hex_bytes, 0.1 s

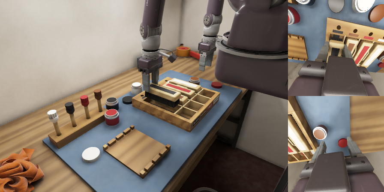R 307 358 913, 0 100 1, 64 0 77, 70. L 21 355 696, 0 100 0, 63 0 78, 45. Base. Camera 1276, -1 50 87, 100 2 0

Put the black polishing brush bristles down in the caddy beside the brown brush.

8008008008008008004038028008848008008009F7800800800
